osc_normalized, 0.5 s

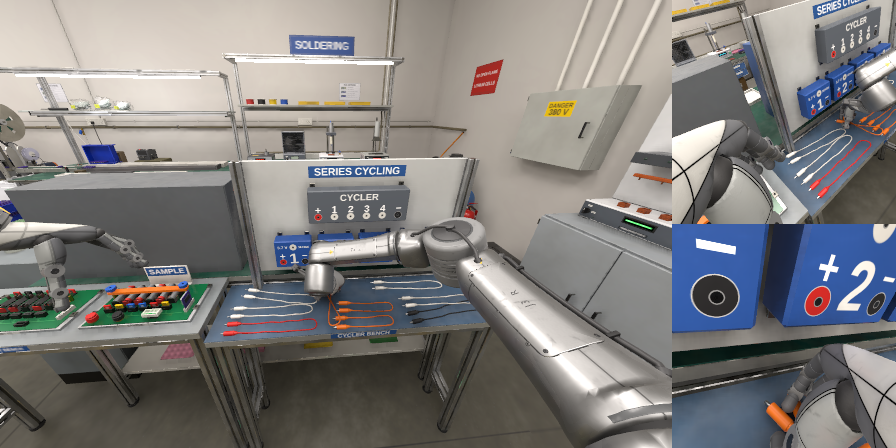R 761 -13 770, 29 24 -93, 73 -69 5, 11, tips 17 32 122, 18 71 124, 7 47 80, -11 43 71. L 513 400 1060, -12 -32 -94, -94 34 1, 104, tips 9 10 133, 25 -112 135, 6 -113 135, -11 -113 131. Base. Camera 147 -5 1340, 90 -7 -44, -8 -100 0

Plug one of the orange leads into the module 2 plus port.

[-0.040, 0.160, -0.034, 0.077, -0.042, -0.362, 0.79, 0.000, 0.000, 0.000, 0.001, -0.006, 0.002, 0.000, 0.000, 0.000, 0.000, 0.000, 0.000, 0.000, 0.001, 0.000, 0.000, 0.000, 0.000, -1.00, 0.000, 0.000, 0.000, 0.000, 0.000, 0.000, 0.000, 0.000, 0.000, 0.000, 0.000, 0.000, 0.000, 0.000, 0.000]
